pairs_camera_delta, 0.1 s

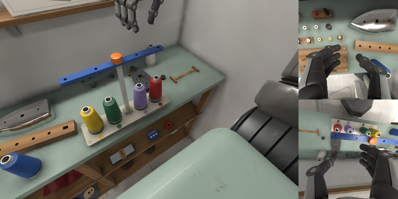R -22 -211 355, -15 64 75, -70 47 -54, 61, tips 0 -39 145, 23 37 146, 0 40 147, -23 37 147. L -541 129 318, -12 39 91, 91 -32 26, 39, tips 0 29 145, 23 -28 146, 0 -28 146, -23 -28 147. Base. Camera 482, 0 -63 -78

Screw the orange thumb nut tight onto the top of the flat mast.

R: position x=+19 y=-17 z=+10 rotation rx=+1.5 ry=+5.4 rz=-4.3 grip=-1 thumb thumb_x=+0 thumb_y=-1 thumb_z=+0 index index_x=+0 index_y=+1 index_z=+1 middle middle_x=+0 middle_y=-1 middle_z=+0 ring ring_x=+0 ring_y=+0 ring_z=+0 | L: position x=-2 y=+1 z=+1 rotation rx=+0.0 ry=+0.1 rz=+0.0 grip=+1 thumb thumb_x=+0 thumb_y=+0 thumb_z=+0 index index_x=+0 index_y=+0 index_z=+0 middle middle_x=+0 middle_y=+0 middle_z=+0 ring ring_x=+0 ring_y=+1 ring_z=+0 | base forward=+0 left=+0 turn_left=+0.0
